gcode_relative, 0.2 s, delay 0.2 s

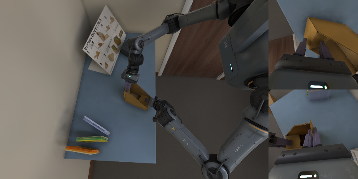R 576 84 992, 23 57 -79, 93 -37 1, 6. L 416 124 898, 29 -42 -86, 90 -20 40, 45. Base. Camera 529 421 1828, 0 -38 -93, -100 -5 2

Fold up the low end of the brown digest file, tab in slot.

T1 G91 G1 X0.0 Y0.0 Z0.0 A0.0 B0.0 C0.0 S0.0
T2 G91 G1 X1.4 Y-1.1 Z-1.6 A3.5 B5.1 C-1.4 S44.7
